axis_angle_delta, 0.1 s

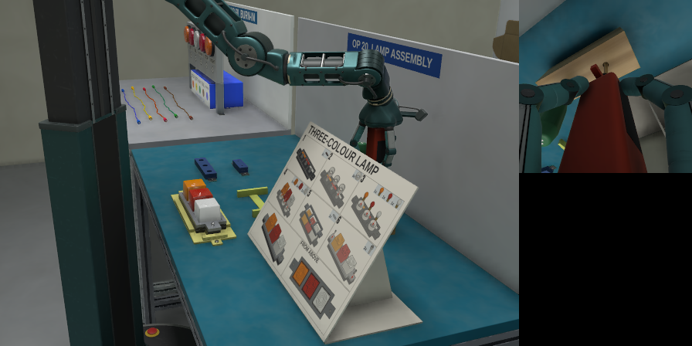R 622 72 174, 0 0 -100, -43 -90 0, 40, tips 0 -29 151, 22 13 150, -26 15 152. Base. Camera 699 -1209 608, -26 90 -35, 96 28 1

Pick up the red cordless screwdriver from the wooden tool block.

position: -0.1 0.0 4.1; rotation: -0.83 0.54 -0.09 0.1; gripper: 2.6; thumb: 0.0 3.1 -1.6; index: -3.3 -1.9 -2.3; middle: 3.8 -2.2 -2.6
base: 0.0 0.0 0.0
